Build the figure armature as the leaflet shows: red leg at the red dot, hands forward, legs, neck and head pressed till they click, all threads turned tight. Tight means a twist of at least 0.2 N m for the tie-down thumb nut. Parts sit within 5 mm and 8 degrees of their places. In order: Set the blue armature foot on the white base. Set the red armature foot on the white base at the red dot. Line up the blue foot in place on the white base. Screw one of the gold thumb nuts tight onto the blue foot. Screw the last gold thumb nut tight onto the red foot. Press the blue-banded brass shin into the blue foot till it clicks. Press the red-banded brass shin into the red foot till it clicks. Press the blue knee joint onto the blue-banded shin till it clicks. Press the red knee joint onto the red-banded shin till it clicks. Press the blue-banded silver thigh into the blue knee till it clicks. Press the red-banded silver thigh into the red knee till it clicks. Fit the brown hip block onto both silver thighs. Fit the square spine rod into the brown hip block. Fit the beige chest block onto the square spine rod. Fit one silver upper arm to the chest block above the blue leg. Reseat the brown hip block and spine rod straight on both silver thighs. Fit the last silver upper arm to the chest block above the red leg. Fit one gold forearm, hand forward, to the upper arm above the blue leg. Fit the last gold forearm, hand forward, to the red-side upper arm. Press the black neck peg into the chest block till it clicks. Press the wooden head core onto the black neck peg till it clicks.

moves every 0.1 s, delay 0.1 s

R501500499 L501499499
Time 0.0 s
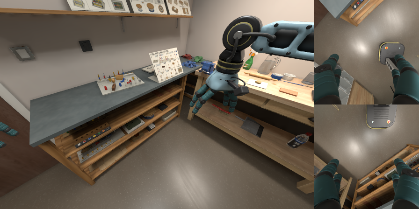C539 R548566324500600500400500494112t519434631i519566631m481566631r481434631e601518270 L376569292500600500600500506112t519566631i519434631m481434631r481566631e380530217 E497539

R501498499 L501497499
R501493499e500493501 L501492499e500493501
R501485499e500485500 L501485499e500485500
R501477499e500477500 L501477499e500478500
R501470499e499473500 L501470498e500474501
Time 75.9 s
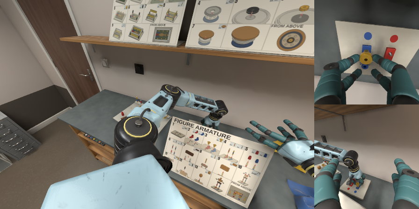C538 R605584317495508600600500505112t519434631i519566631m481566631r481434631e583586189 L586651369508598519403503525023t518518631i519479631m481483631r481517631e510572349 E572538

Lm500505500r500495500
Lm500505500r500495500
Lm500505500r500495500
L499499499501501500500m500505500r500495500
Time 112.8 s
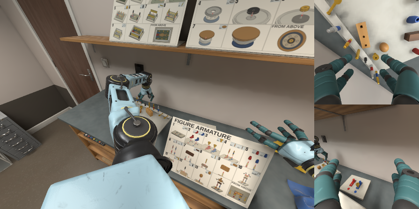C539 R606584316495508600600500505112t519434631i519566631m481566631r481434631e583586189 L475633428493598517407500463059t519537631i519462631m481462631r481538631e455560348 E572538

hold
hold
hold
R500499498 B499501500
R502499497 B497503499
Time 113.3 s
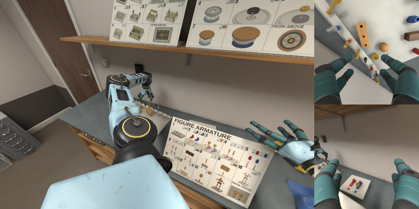C539 R606584316495508600600500505112t519434631i519566631m481566631r481434631e583586189 L475633429493598517407500463059t519537631i519462631m481462631r481538631e455560348 E572538

R504499497 B495504498
R505499498 B494505498
R506499497500499500500 B493506498
R509499496 B492507497
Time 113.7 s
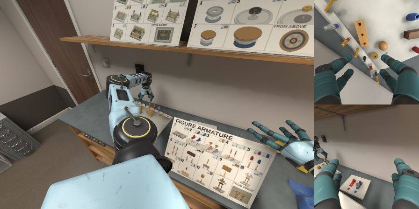C539 R607584316495508600600500505112t519434631i519566631m481566631r481434631e583587189 L475633429493598517407500463059t519537631i519462631m481462631r481538631e456560347 E572538

R511499495500499500500 B491508497
R512500495 B490509496
R512499496 B489510496
R512499496500499500500 B489510496
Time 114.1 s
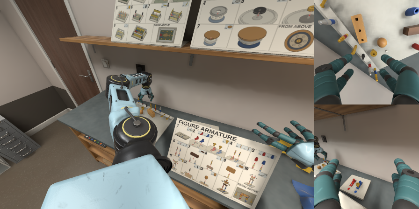C539 R611584315494508599600500506112t519434631i519566631m481566631r481434631e583587190 L475633429493598517407500463059t519537631i519462631m481462631r481538631e456560347 E572538

R513498496 B488510496
R514499495500499500500 B488511496
R515499494 B488511496
R514500495500499500500 B488511496
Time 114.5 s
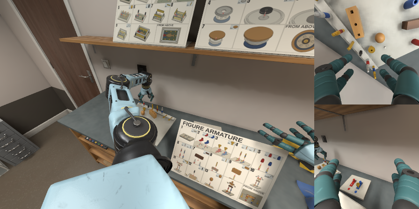C539 R616584314492508599600500508112t519434631i519566631m481566631r481434631e583587192 L475633429493598517407500463059t519537631i519462631m481462631r481538631e456560347 E572538

R514500496 B488510496
R513499496500499500500 B489510496
R512498496 B490509496
R512499496 B490509497
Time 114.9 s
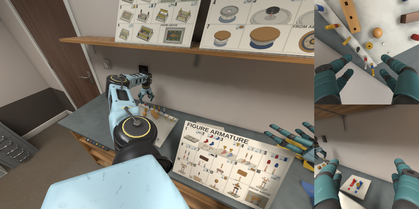C539 R621584313491508599600501509112t519434631i519566631m481566631r481434631e582585195 L475633429493598517407500463059t519537631i519462631m481462631r481538631e456560347 E572538

R511499496 B491508497
R509499496 B492507497
R507499496500499500500 B494506498
R507499497 B495504498
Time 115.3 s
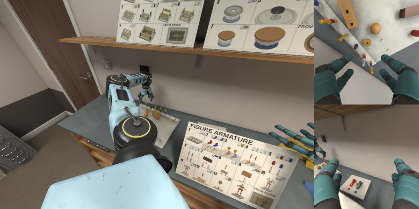C539 R625584312491508599600501509112t519434631i519566631m481566631r481434631e582583198 L475633428493598517407500463059t519537631i519462631m481462631r481538631e456560347 E572538

R505499498 B496503499
hold
hold
hold
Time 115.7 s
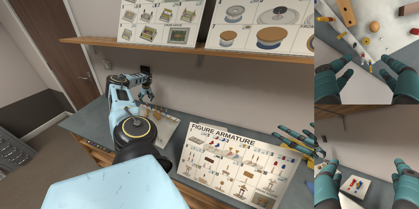C539 R627584312490508599599500510112t519434631i519566631m481566631r481434631e581582200 L475633428493598517407500463059t519537631i519462631m481462631r481538631e456560347 E572538

hold
hold
L500501498
L500514498
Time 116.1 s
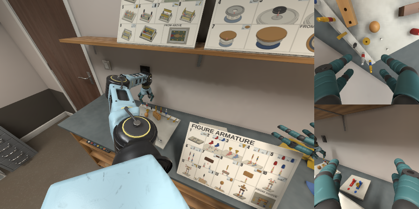C539 R627584312490508599599501510112t519434631i519566631m481566631r481434631e581582200 L475633429493598517407500463059t519537631i519462631m481462631r481538631e455560348 E572538

L500528498
L501538498
L500540498
L500533498
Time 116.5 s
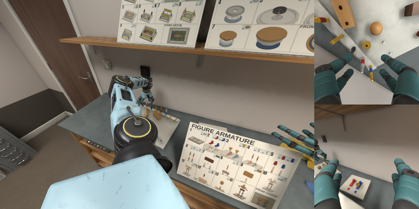C539 R627584312490508599599501510112t519434631i519566631m481566631r481434631e581582200 L475643428493598517407500463059t519538631i519462631m481462631r481538631e458561349 E572538

L499524498
L499513498
hold
hold
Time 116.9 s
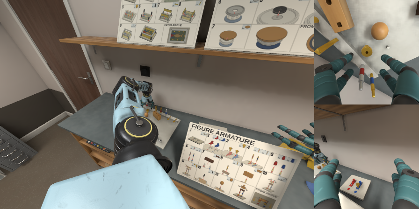C539 R627584312490508599599501510112t519434631i519566631m481566631r481434631e581582200 L475651428493598517407500463059t519538631i519462631m481462631r481538631e463564351 E572538

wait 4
L499498497
hold
hold
hold
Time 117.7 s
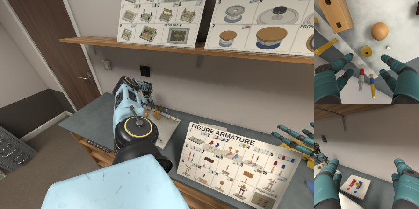C539 R627584312490508599599501510112t519434631i519566631m481566631r481434631e581582200 L475651428493598517407500463059t519538631i519462631m481462631r481538631e463564351 E572538

hold
L500503498t500495500i500505500m500505500r500495500
L500508498
L500511498t500495500i500505500m500505500r500495500
L500511498t500495500i500505500m500505500r500495500
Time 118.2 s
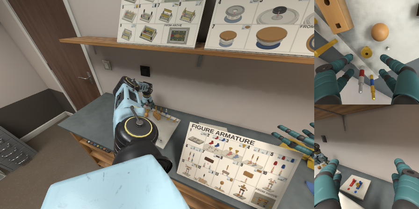C539 R627584312490508599599501510112t519434631i519566631m481566631r481434631e581582200 L475652428493598517407500463053t519534631i519465631m481465631r481535631e464564351 E572538

L500509498t500495500i500505500m500505500r500495500
L499506498501500500500t500495500i500505500m500505500r500495500
L499503498t500495500i500505500m500505500r500495500
Lt500495500i500505500m500505500r500495500
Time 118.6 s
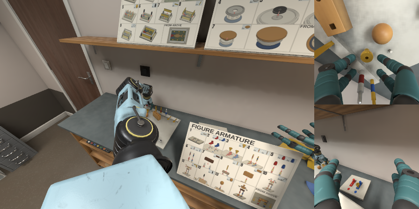C539 R627584312490508599599501510112t519434631i519566631m481566631r481434631e581582200 L475656428493598517407500463043t519529631i519470631m481470631r481530631e467565352 E572538

Lt500495500i500505500m500505500r500495500
Lt500495500i500505500m500505500r500495500
Lt500495500i500505500m500505500r500495500
Lt500495500i500505500m500505500r500495500
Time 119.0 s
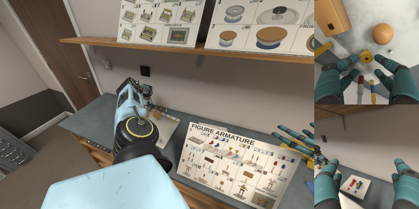C539 R627584312490508599599501510112t519434631i519566631m481566631r481434631e581582200 L475657428493598518407500463031t519523631i519475631m481475631r481525631e467566352 E572538

Lt500495500i500505500m500505500r500495500
Lt500498500i500505500m500505500r500495500
Lt500501500i500501500m500505500r500495500
Lm500505500r500495500
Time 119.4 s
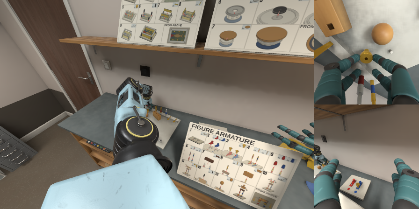C539 R627584312490508599599501510112t519434631i519566631m481566631r481434631e581582200 L475657428493598518407500463024t519519631i519479632m481481631r481519631e467566352 E572538

Lm500505500r500495500
Lm500505500r500495500
Lm500505500r500495500
Lm500505500r500495500
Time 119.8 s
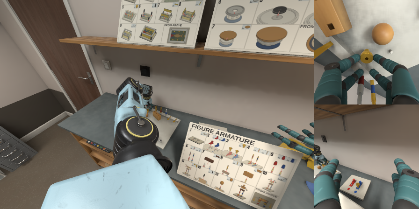C539 R627584312490508599599501510112t519434631i519566631m481566631r481434631e581582200 L475657428493598518407500463025t519521631i519479632m481486631r481514631e467566352 E572538

Lm500505500r500495500
Lm500505500r500495500
Lm500505500r500495500
Lt500494498i500509497m500506497r500494497
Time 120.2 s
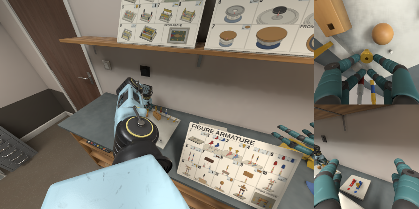C539 R627584312490508599599501510112t519434631i519566631m481566631r481434631e581582200 L475657428493598518407500463025t519521631i519479632m481492631r481508631e467566352 E572538

Lt500485494i500523491m500518489r500481489
Lt500477490i500534482m500529479r500471479
L500494497t500477489i500535480m500531477r500469477
L500487497i500535480m500530478r500470478
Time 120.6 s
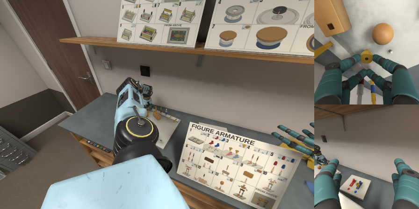C539 R627584312490508599599501510112t519434631i519566631m481566631r481434631e581582200 L475657428493598518407500463020t519518630i519481631m481495630r481505630e467566352 E572538

L503475496
L506463494499501500500
L515454490499504499500
L525452484499506500500
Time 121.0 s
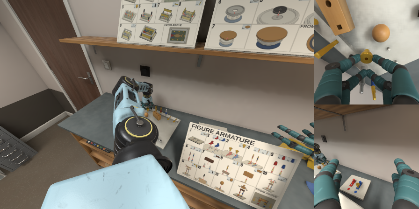C539 R627584312490508599599501510112t519434631i519566631m481566631r481434631e581582200 L476650427493598517407500463020t519517630i519482631m481495630r481505630e462563350 E572538

L536457479500509500500e481493493
L546467474500511500500e489498496
L554478470499513500500
L559489467499515500500
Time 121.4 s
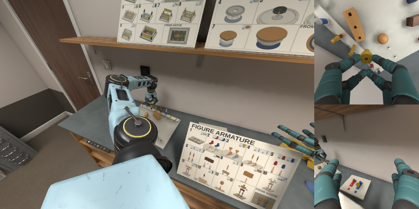C539 R627584312490508599599501510112t519434631i519566631m481566631r481434631e581582200 L487636422495598518404500472019t519517630i519482631m481495630r481505630e454560347 E572538

L563496465499516500500
L564501464499516499500
L565503464498516499500
L565504464498516499500
